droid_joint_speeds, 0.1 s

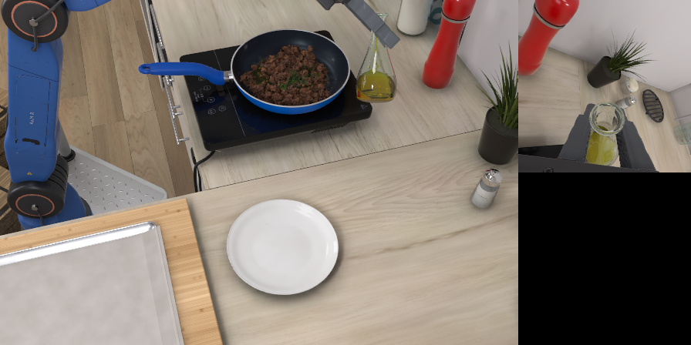R joints -35 12 70 -36 54 1, 1021 293 1109, 83 0 -56, 39 -73 57, 30. Camera 1247 -604 1801, -31 55 -77, 87 49 0

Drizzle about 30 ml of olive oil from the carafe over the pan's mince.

[0.11, 0.26, -0.46, 0.71, 0.13, -0.05, 0.84]
